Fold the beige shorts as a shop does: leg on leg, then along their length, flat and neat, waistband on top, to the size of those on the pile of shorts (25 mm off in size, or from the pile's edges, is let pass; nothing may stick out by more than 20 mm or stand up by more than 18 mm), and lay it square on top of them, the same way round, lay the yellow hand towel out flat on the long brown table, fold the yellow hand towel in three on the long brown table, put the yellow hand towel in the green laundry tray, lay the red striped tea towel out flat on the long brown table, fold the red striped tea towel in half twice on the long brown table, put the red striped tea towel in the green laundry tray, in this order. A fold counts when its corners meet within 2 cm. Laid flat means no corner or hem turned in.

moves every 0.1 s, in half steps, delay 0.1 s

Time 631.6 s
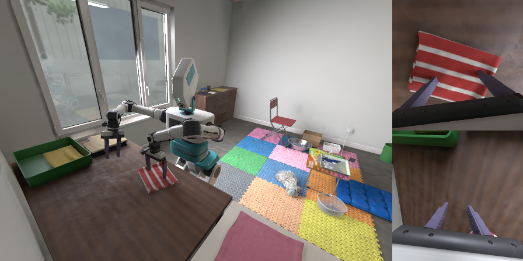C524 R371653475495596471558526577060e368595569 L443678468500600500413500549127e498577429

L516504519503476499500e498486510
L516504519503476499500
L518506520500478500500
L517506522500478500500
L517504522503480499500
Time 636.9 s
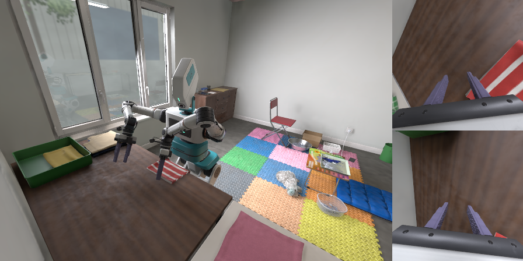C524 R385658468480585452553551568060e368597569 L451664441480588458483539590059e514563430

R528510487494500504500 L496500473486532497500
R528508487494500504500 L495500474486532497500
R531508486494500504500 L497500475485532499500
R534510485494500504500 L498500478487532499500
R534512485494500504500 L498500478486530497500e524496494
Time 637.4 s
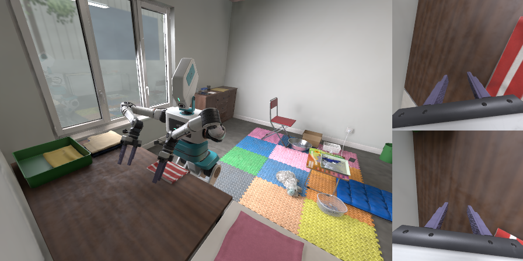C524 R393660465477581447550557565060e367597562 L450664433468583455512551585059e521564427

R534512485494500504500 L497500480486530497500
R536510484494500504500 L498500484485532499500e531516482
R539512483496500505500 L499504487487532499500e537532471
R540512481496500505500 L498506489488532498500e539536470
R536512484495500502500 L497504490488530498500e538536474
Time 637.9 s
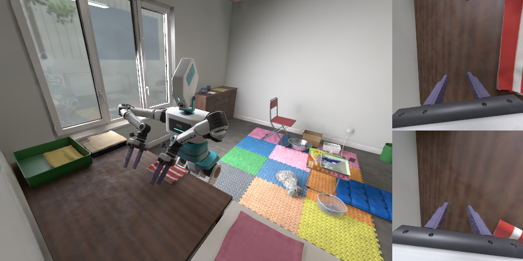C524 R403663460473577443548562562060e368598550 L449664428456578456537561570059e529567423

R523506492 L498502493492518499500e524522483
hold
hold
hold
hold
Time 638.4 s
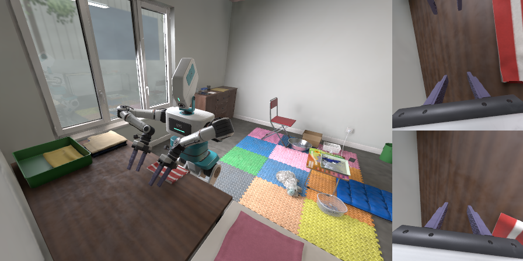C524 R408665458472576441547564560060e369598543 L449665427450576458547564560059e534572419

R500500500499500502500 B494500500
B484500500
B471500500
B461500500
B452500500
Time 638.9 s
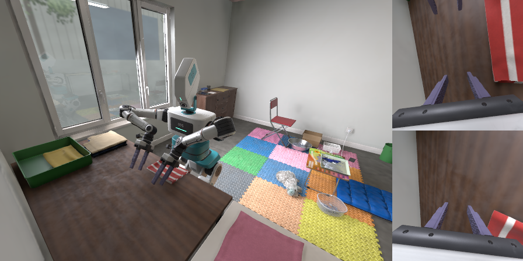C524 R412665463472576441547565560060e373598548 L453665432450576458547564561059e538572425

R500500500 B445500500
B439500500
B436500501
B436500501
B438500500
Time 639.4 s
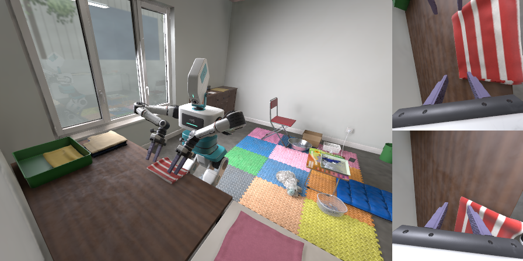C524 R431665488472575441547565560060e392598572 L472665456450576458547564561059e557572449

B441500500
B446500500
B454500500
B464500500
B474500500
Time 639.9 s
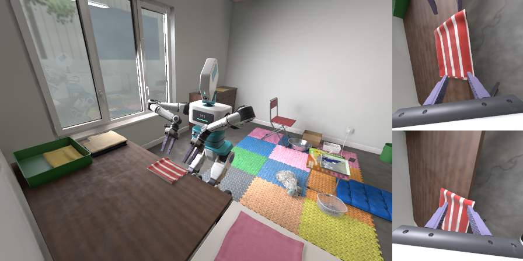C524 R451665512472575441546565560060e411598597 L491665481450576458547564561059e576572474

B485500500
hold
hold
R497518490500500500509 L494518493500500500509e496524488 B500500500
R495532485500500500518 L489532489500500500518e495548474
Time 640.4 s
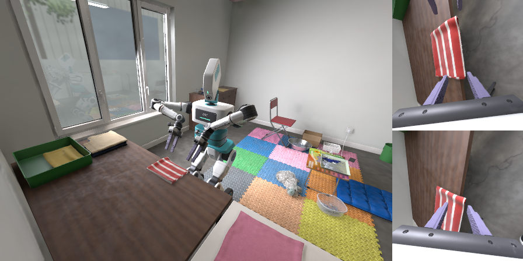C524 R455665518472575441546565560060e416598603 L496665487450576458547564561059e581572480

R492538482501500498500 L488536487e496558473
R493536480501500498525 L486536486500500500522e496554477
R490534481 L487536484
R488534482500500500513 L486534482500500500507
R486532482 L484532481
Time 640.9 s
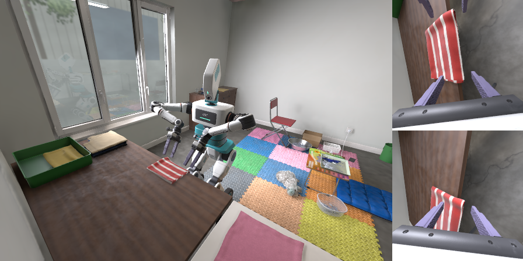C524 R453675513472576441547564561085e416604600 L493675484451576458547564561085e579585474

R486530482500500500493 L486530482499500502493e495534490
R488518482 L487518484e501526492
R489506485497500501486 L489504485499500502486
R489498485 L489498485
R488498487497500501477 L491498486497500501487
